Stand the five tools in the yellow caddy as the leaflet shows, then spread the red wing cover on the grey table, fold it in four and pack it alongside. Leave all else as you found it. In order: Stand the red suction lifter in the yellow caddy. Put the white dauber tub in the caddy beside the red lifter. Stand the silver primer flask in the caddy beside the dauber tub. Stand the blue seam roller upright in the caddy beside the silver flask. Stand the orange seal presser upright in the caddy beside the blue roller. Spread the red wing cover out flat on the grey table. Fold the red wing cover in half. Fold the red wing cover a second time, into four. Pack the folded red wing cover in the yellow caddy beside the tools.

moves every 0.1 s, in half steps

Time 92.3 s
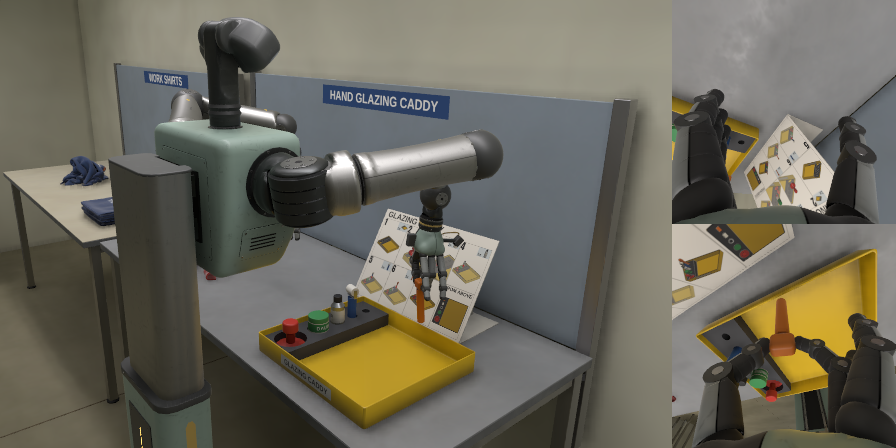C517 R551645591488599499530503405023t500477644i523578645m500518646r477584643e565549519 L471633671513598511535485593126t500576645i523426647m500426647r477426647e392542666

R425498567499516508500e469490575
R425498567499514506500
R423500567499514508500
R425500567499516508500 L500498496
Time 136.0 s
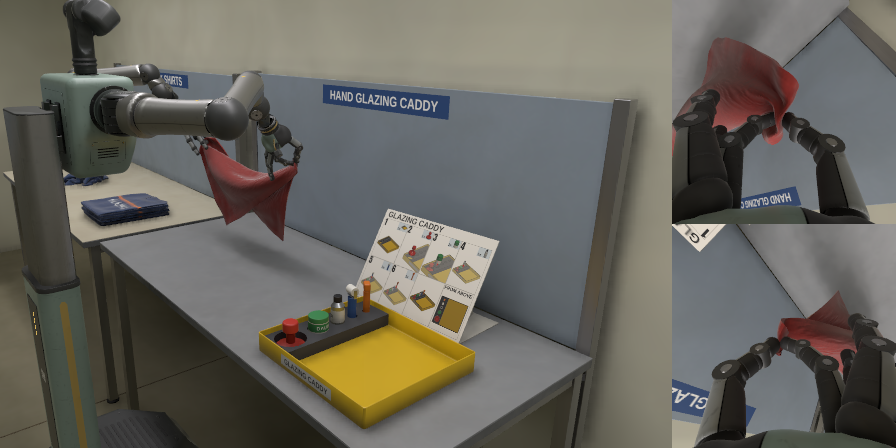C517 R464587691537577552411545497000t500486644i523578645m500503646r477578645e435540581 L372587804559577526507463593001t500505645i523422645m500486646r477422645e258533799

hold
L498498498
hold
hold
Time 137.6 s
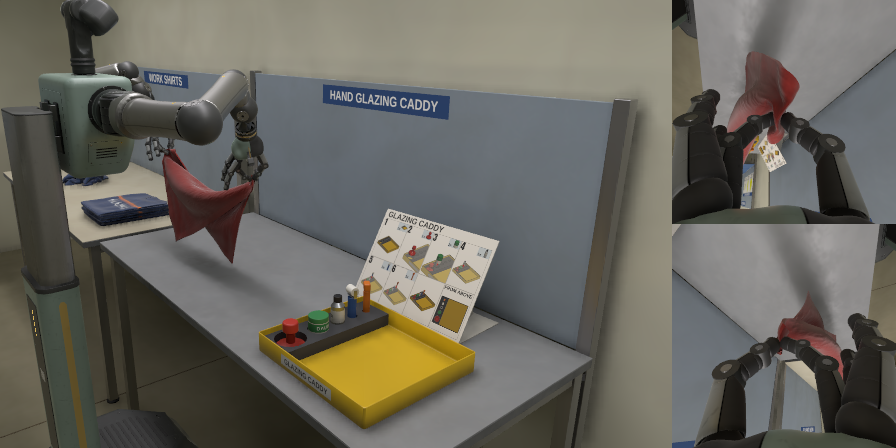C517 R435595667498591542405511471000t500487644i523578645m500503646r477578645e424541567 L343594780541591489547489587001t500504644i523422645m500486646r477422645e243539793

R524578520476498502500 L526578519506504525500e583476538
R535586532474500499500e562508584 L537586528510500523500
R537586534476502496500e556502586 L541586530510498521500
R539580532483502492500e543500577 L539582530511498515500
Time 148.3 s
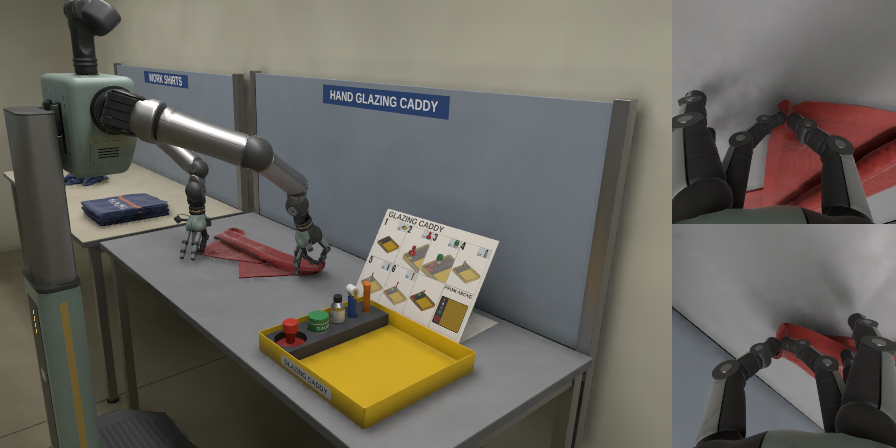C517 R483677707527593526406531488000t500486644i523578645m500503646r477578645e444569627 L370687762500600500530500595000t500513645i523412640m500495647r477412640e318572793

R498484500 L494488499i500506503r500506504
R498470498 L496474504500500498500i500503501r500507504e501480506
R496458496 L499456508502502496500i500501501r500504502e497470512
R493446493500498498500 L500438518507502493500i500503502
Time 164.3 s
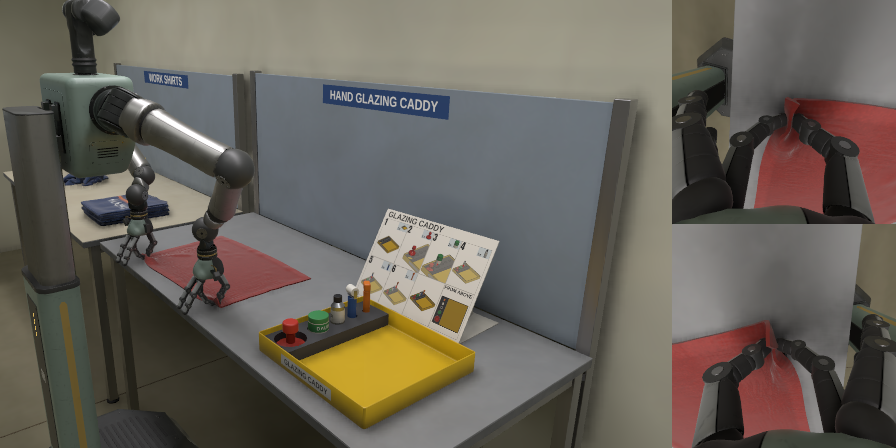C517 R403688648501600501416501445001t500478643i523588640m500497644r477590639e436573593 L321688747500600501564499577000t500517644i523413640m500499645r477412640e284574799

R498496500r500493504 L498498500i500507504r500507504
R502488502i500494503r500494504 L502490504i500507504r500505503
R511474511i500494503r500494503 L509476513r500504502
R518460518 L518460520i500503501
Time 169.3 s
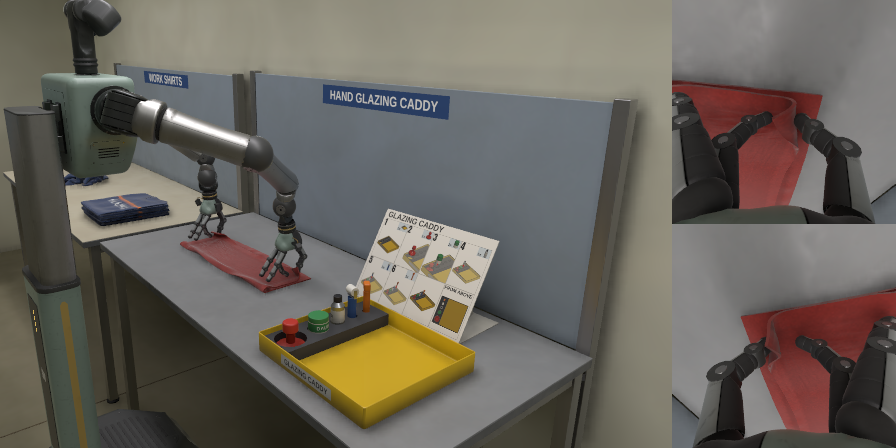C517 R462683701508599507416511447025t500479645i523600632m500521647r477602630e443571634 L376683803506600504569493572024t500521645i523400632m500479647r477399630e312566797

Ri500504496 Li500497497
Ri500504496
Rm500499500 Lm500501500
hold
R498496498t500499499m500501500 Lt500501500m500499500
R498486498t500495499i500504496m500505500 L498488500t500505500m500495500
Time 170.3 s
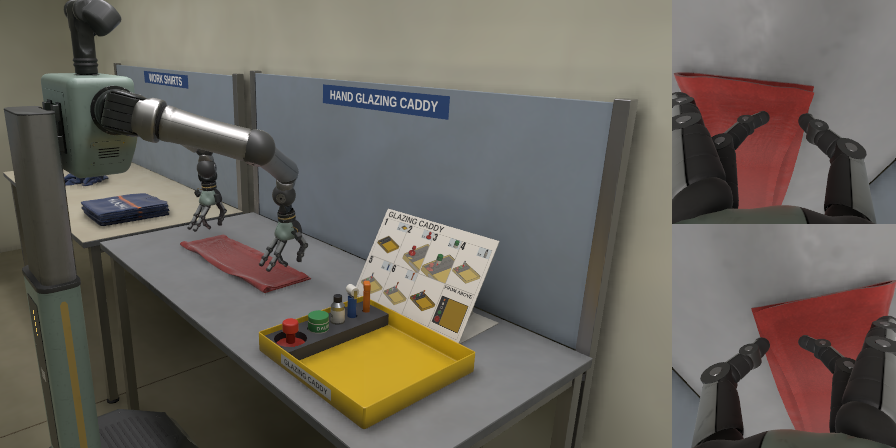C517 R462674701509599507416511447033t500474645i523598633m500525646r477602629e444566631 L376674803506600504569493572034t500526645i523401632m500475647r477397629e310560800

R498430498 L498432498
R498448498 L500448498
R498468498i500504496 L498466500
R498482500502498500500 L498484500
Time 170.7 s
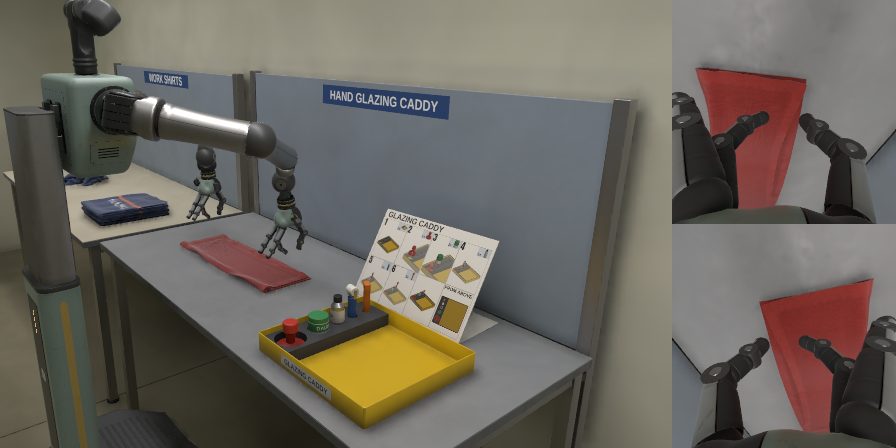C517 R462663700509599507416511447034t500473645i523598633m500525646r477602629e446560629 L376662803506600505569492572034t500527645i523401632m500475647r477397629e307554801

hold
R498498498500500500500
Ri500506494 L498498498
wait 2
R491500511498490500500t500496500i500504496m500504500e500496522 L498498484500492498500t500503500m500497500
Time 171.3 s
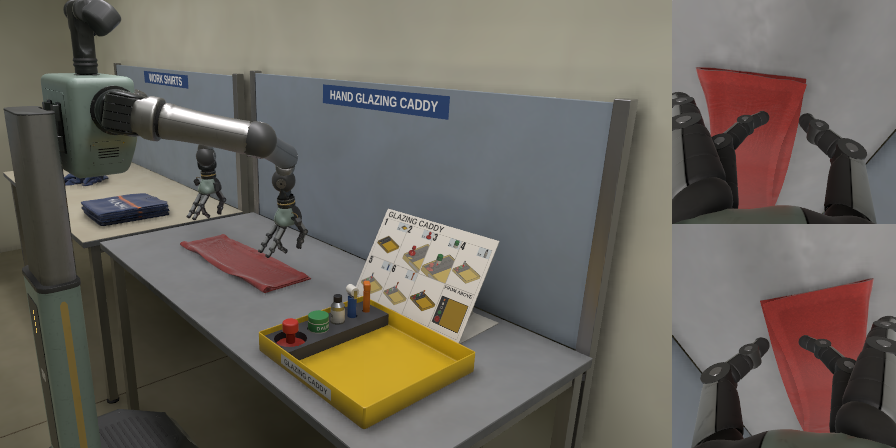C517 R462662701509599507416511447034t500473645i523599632m500525646r477602629e446560628 L376662803506600505569492572035t500527645i523401632m500475647r477397629e307553801

R479502526498478500500t500493500m500507500e498498536 L498500464498482498500t500506500m500494500
R467502549496460498500e496496558 L494502435498470498500t500506500m500493500
R458506564494446497500 L493504411498458496500m500495500
R450504576494436497500 L492506397498452496500
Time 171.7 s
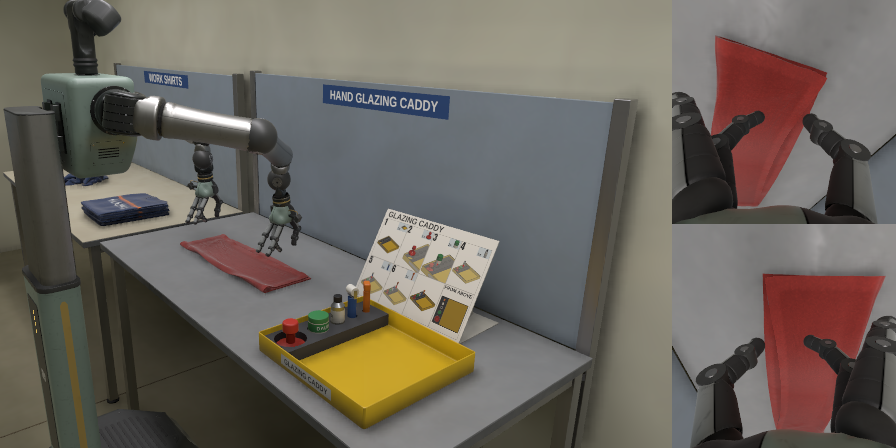C517 R457663708508599507430510429045t500468645i523598633m500531647r477602629e445559639 L375662792507600506556492583045t500532645i523401632m500469647r477397629e307556801

R446506579494432497500i500504496 L495504391499448494500
R446506579494432497500 L495506391497448494500
R444506581494432497500 L497508391496446496500
R444510577494432497500 L512508397496442496500e557530473
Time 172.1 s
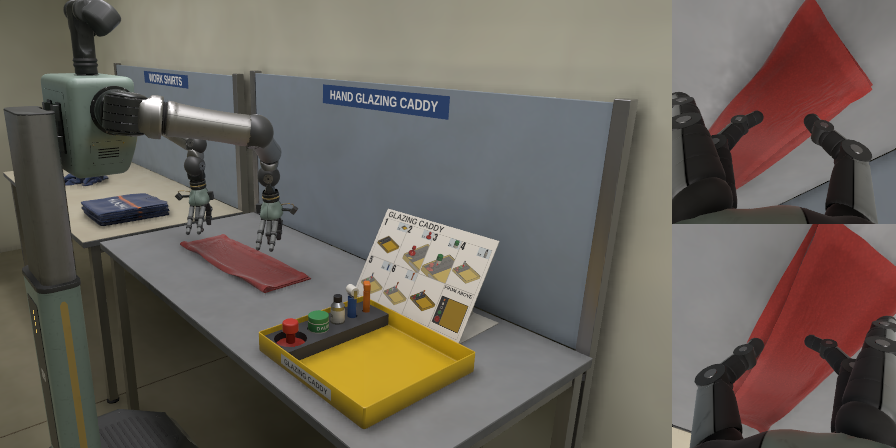C517 R444665728506600506481507402048t500467645i523598633m500532647r477602629e440559658 L375664766509599507514492599047t500533645i523401632m500468647r477397629e313563798

R442514575494432497500i500504496 L528510402497440494500e568532464
R440516575494432497500 L545514408495436491500e575538453
R439514572496432498500 L557518411495434491500e578538445
R441514569496434500500 L560518419495436491500e584518440
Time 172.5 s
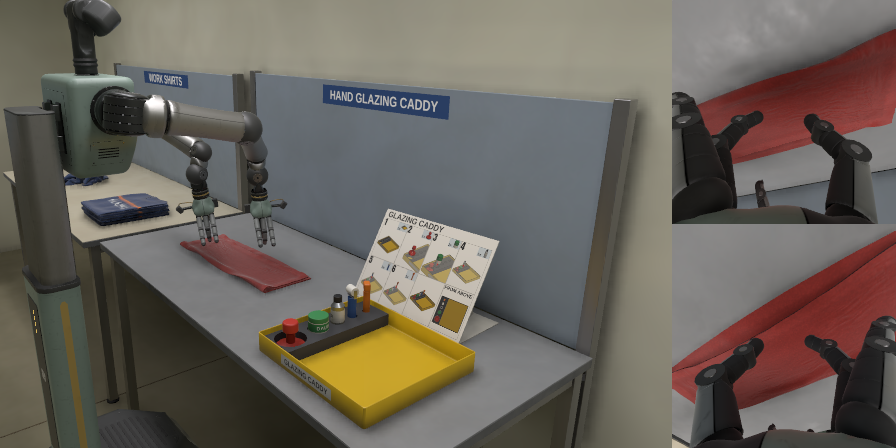C517 R431668745505600504532502405048t500467645i523598633m500532647r477602629e429559677 L384668746511599509467495594047t500533645i523401632m500468647r477397629e329571788

R446512563496440500500i500506494 L556516425495440491500e576514439
R459510548498454498500 L544510444497454494500
R475504528498470498500i500504496 L526506462498470496500
R485500513i500504496 L512502479498484498500
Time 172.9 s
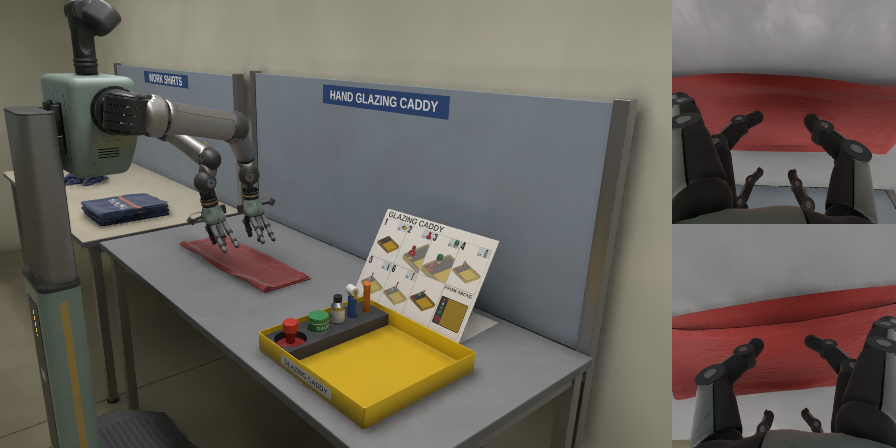C517 R422671756504600503563500423048t500467645i523599632m500532647r477602629e418560689 L394670734512599510436500577047t500533645i523401632m500468647r477397629e341574778

R494500503500496500500
Ri500504496
hold
R498498496 L500500500
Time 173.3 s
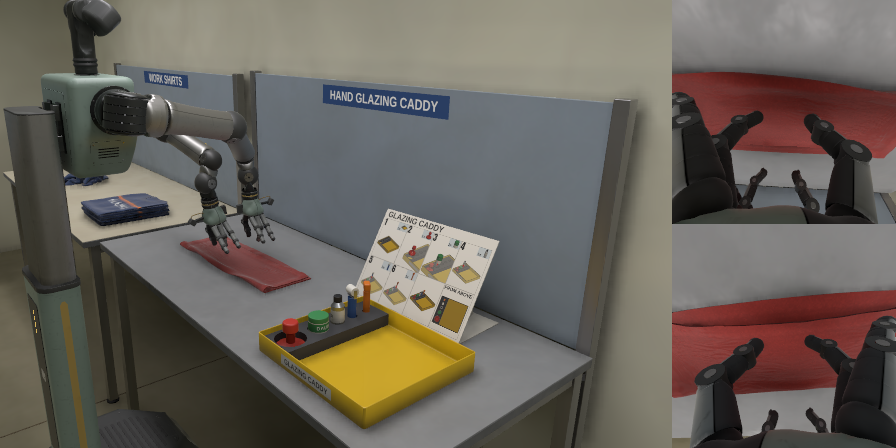C517 R421671757504600503565500424048t500467645i523598633m500532647r477602629e417560690 L395671733512599510435500576047t500533645i523401632m500468647r477397629e341574777

R493506491498500502500 L502508500502500498500
R487516487495500506500i500504496 L504520502
R484530482495500508500 L504532502502502498500
R486538483495502508500 L506540503502502496500
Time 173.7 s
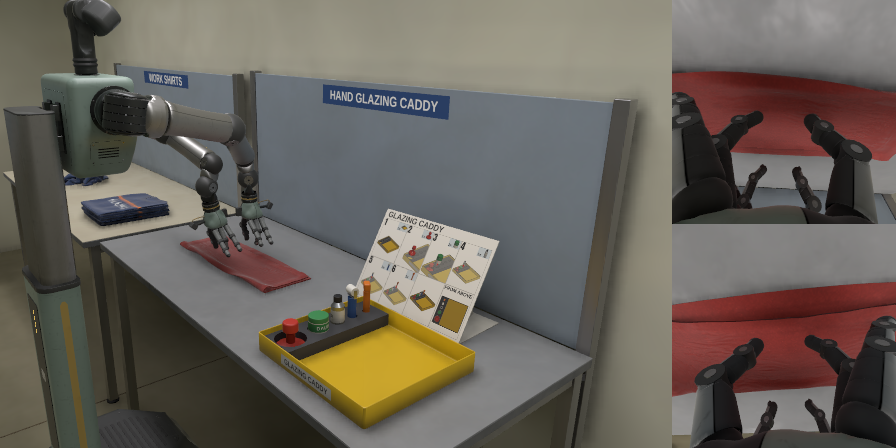C517 R419675754500600500565500424048t500467645i523598633m500532647r477602629e415563691 L396675734513599511435500576047t500533645i523401632m500468647r477397629e341577776

R489540489 L504540502
R495536493500500502500i500506494 L500536500
R496532496 L498532498
R498530496 L498528498
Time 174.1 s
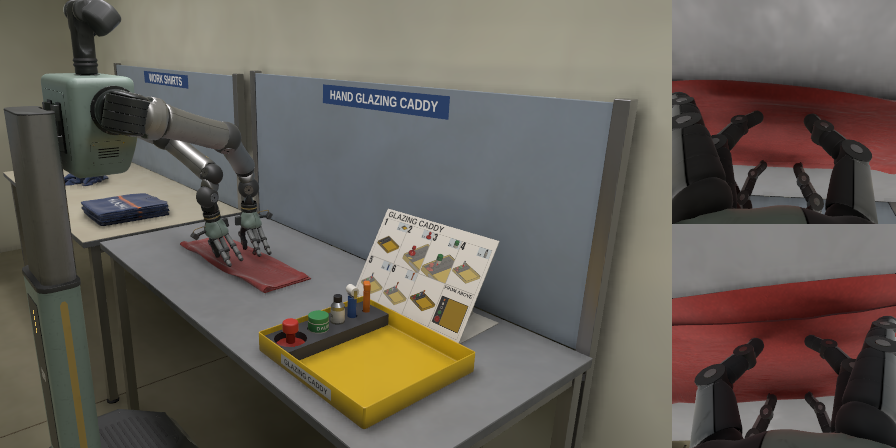C517 R418683753498600499564501424048t500467645i523598633m500532647r477602629e411569692 L396683735514598512435500576047t500533645i523401632m500468647r477397629e341581774

R498522498i500504496 L498520498
R498512498 L498514498
hold
hold
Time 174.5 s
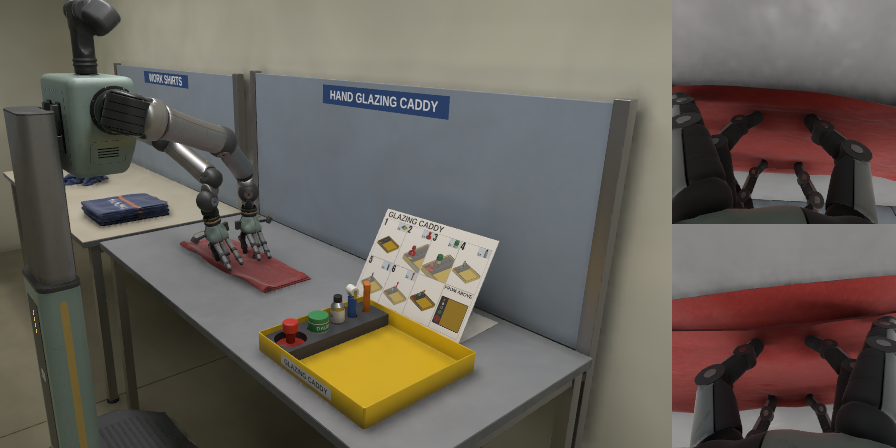C517 R418687753498600499565501424047t500467645i523599633m500532646r477602629e409572693 L396687735514598512435500576047t500533645i523401632m500468647r477397629e340583773

R500502496 Lt500501500
Ri500504496
Rt500501500m500499500 Lt500498500i500497497m500502500
Rt500505500m500496500 L498504500t500495500m500505500
hold
Lt500495500
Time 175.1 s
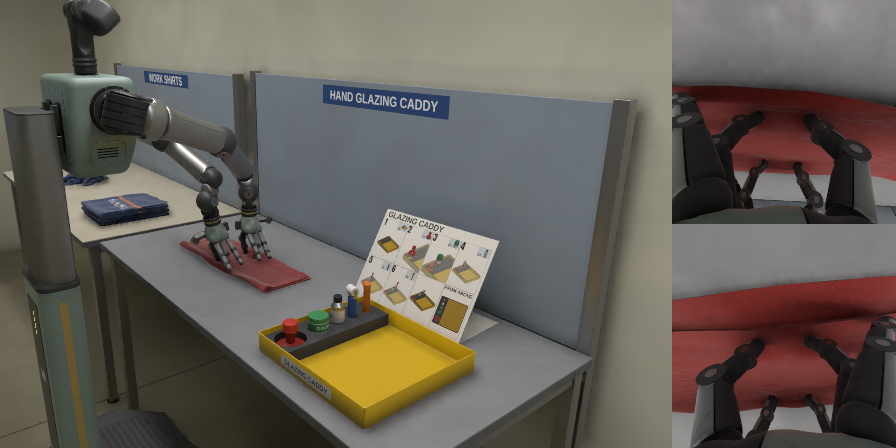C517 R418687753498600499565501424044t500469645i523598633m500531646r477602629e408572693 L396687735514598512435500576044t500532645i523401633m500470646r477397629e340583773

Rt500505500m500496500 Lt500495500m500505500
Rm500496500 Lt500494500m500505500
Rt500505500
Rt500505500m500496500 Lt500494500m500505500
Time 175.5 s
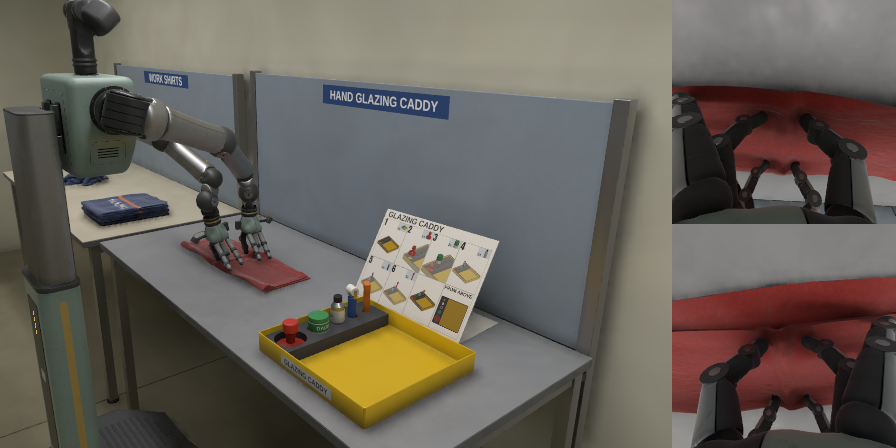C517 R418687753498600499565501424038t500472645i523598633m500528646r477602629e408572693 L396687735514598512435500576036t500527645i523402633m500473646r477397629e340583773

Lt500494500m500505500
Rt500505500m500496500
Lt500494500m500504500
Rt500505500m500496500 Lt500494500m500504500
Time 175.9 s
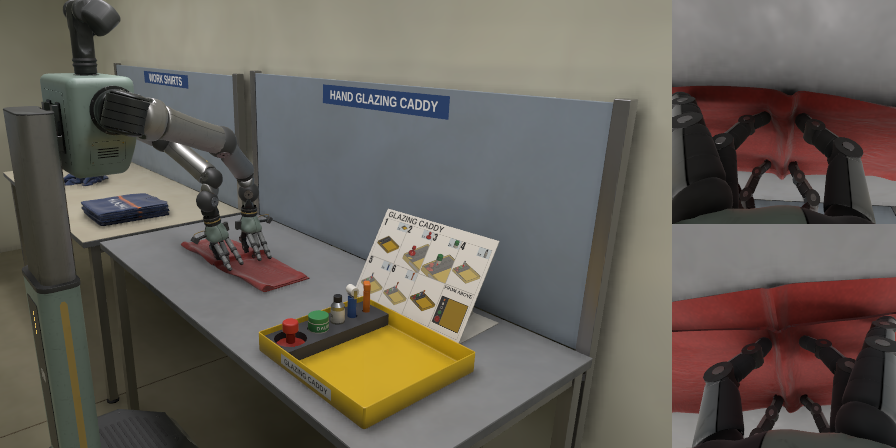C517 R418687753498600499565501424030t500477645i523598633m500525646r477602629e408572693 L396687735514598512435500576027t500522645i523401633m500477646r477397629e340583773

Rt500505500 Lm500504500
Rm500496500 Lt500494500m500504501
Rt500505500m500496501 Lt500495500m500504501
Lt500495500m500505500
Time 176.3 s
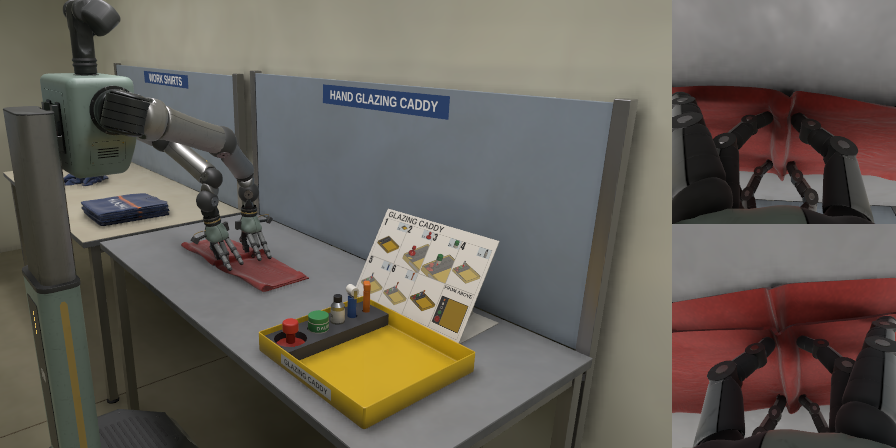C517 R418687753498600499565501424023t500481645i523598633m500522646r477602629e408572693 L396687734514598512435500576019t500517645i523401633m500480647r477397629e340583773

Rt500505500m500496500 Lt500494500m500506500
Rt500505500m500495500 Lt500494500m500506500
Rm500495500 Lt500494500m500506500
Rt500505500m500495500 Lt500495498m500508497
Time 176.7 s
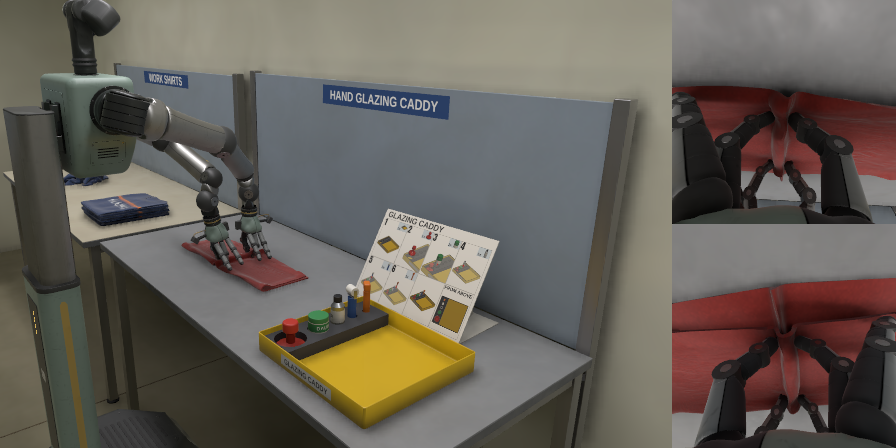C517 R418687753498600499565501424017t500485645i523598633m500519647r477602629e408572693 L397687734514598512435500576014t500514646i523401633m500482648r477397629e340583773

Rt500505500m500495500 Lt500484492i500499499m500525489r500503503
Rt500505500m500494500 Lt500475486i500502501m500538479r500506505
Rt500506500m500499500 Lt500473485i500505504m500540476r500506505
R498502496t500506498i500504496m500490497 Li500505504m500537477r500506505
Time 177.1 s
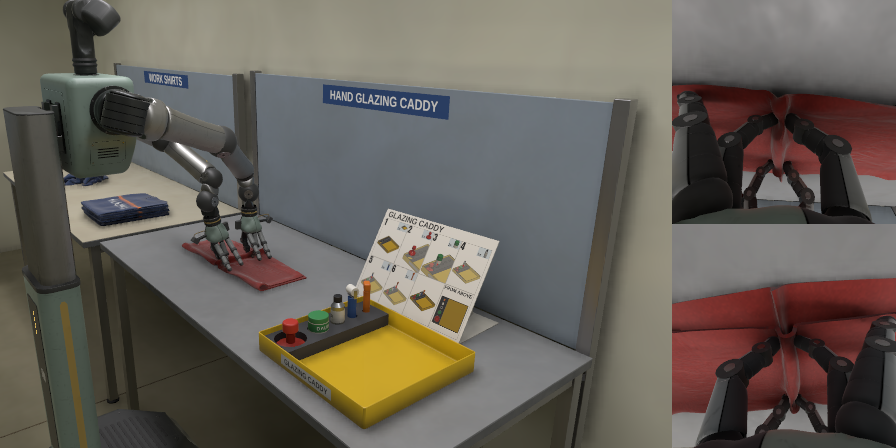C517 R418687753498600499565501424014t500488646i523598633m500519648r477602629e408572693 L397687735514598512435500576004t500508643i523407637m500487646r477403634e340583773

Rt500516493i500502499m500474489r500495504 Lt500477487i500504503r500506505
Rt500524486i500499501m500461479r500494505 Lr500506505
Rt500526485i500495504m500460476r500494505 Li500502501r500506505
Rt500525485i500493505r500494505 Li500502501
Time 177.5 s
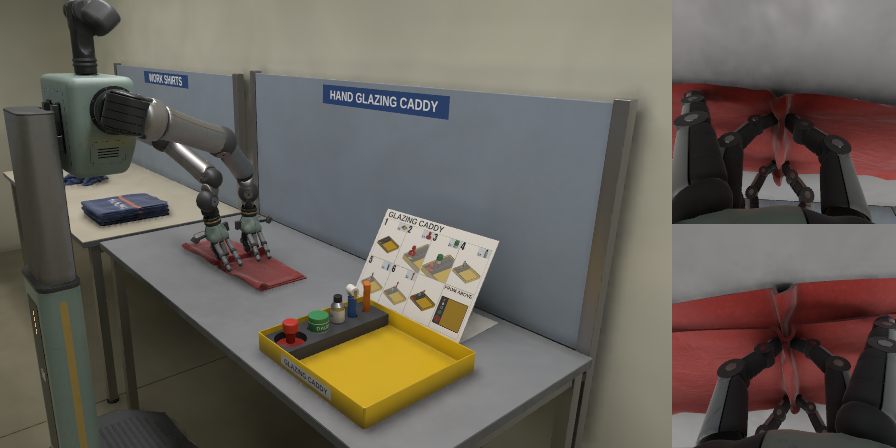C517 R418687753498600499565501424004t500491644i523598634m500513646r477597633e408572693 L397687735515598512435500576004t500508643i523410639m500487646r477408638e340583773

Ri500493505r500494505 Lr500503502
Ri500495504r500493505 Li500503502
Rt500524486i500494504r500493504 Li500505503
Ri500494504r500493504 L496502498
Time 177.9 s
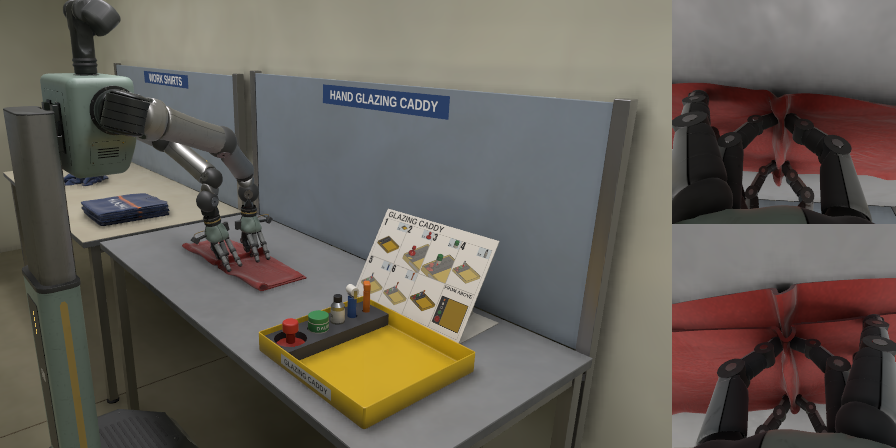C517 R418687753498600499565501424004t500491644i523589640m500513646r477589640e408572693 L397687735515598512435500576004t500508643i523414641m500487646r477413641e340583773

R500494496i500497502r500493504 L496496498502500500500i500502501
R500486496500500498500i500498501r500493504 L496488498i500502501
R502470496502500496500r500493504 L498472498502500498500i500502501e505482507
R502452496504502496500 L498452500504502496500
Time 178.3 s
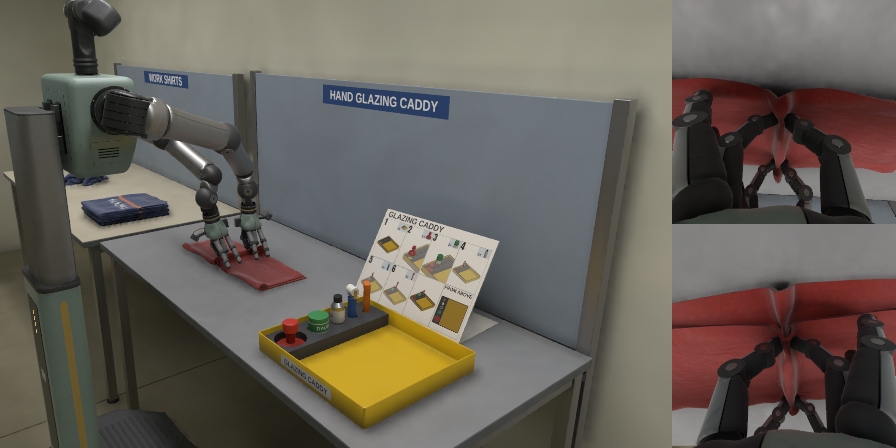C517 R418683753500600500565500424004t500492644i523586642m500513646r477581644e412569692 L397682735516598513435500576003t500508643i523416643m500487646r477413641e340581774

R504428498507504495500i500498501r500497501 L500430502507504495500i500502501
R508412501507506493500 L502414504507506493500
R512400501509508493500i500497501r500498500 L505404509509506493500i500502501e516434518
R512392503509508493500 L505398509511508493500e533400511
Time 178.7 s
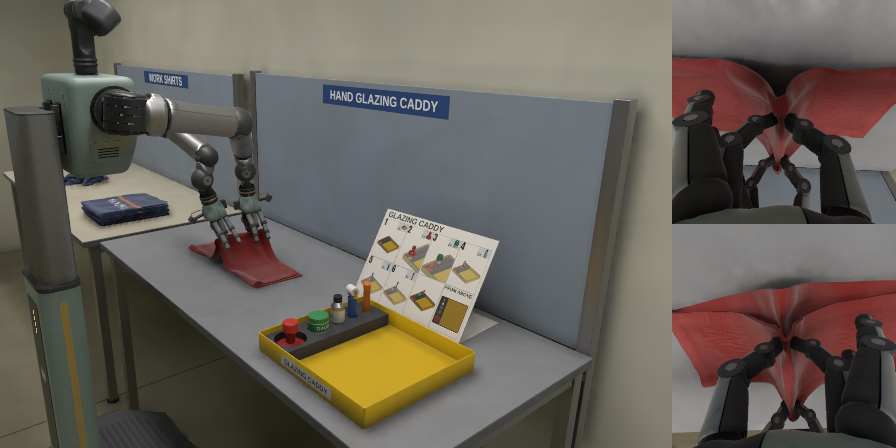C517 R420664754505600506561502421004t500492644i523583643m500513646r477578645e422557686 L398663737522596518439499579003t500508643i523418644m500487646r477413641e342571779

R514390503509508491500i500498501 L507394509511508493500e536378505
R514390503509508491500i500496502 L507394511509508493500i500501500e526368499
R512390503511510493500 L505396513509508493500e521360492
R514390503511512493500i500497501 L505396513511510493500i500501500e507374491
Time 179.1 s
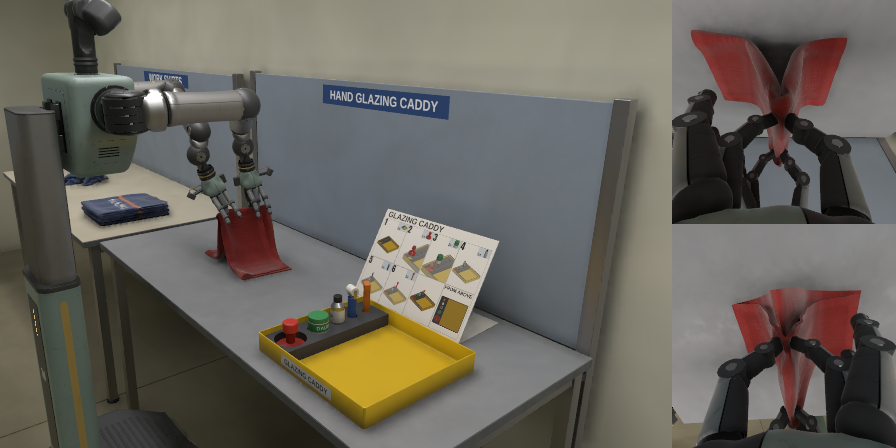C517 R423641755512599513556504417004t500492644i523580645m500513646r477578645e429542680 L400640740530593523444497583003t500508643i523419644m500487646r477413641e348541779

R518394500513518493500 L508398517515516495500i500503501
R526394501517528494500i500498500 L516398526518526496500
R535400495520538496500 L521404532520536496500
R539404494524546498500 L524406539524542498500
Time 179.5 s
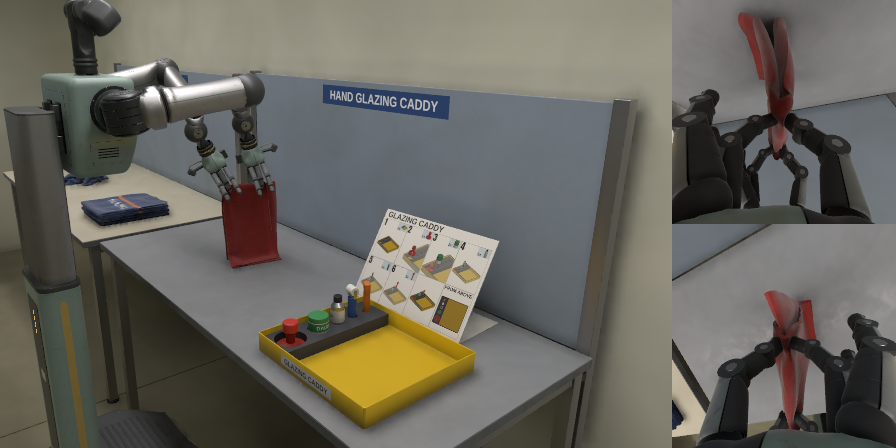C517 R429621755519596521539512409003t500492644i523577645m500513645r477578645e433531672 L403621745537589527460489591003t500508643i523422645m500487646r477413641e344524780

R539414492528548501500m500464478 L526416541526546501500
R537422488528552503500 L528424541528550501500
R528442481527554507500e518486456 L526442539530552505500
R520462478529556509500e514478457 L526460539529554509500
